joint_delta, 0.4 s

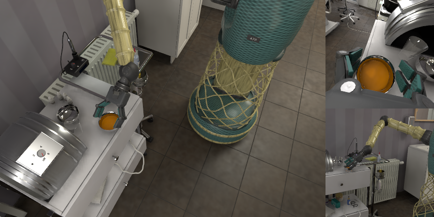R joints 124 62 32 112 22 38 98, 831 -440 850, 82 -6 -57, -7 -100 0, 94. Torso joints 561. Camera 1187 -25 1718, -50 -22 -84, -43 90 2

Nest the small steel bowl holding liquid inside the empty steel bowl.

R546513475501534476457494
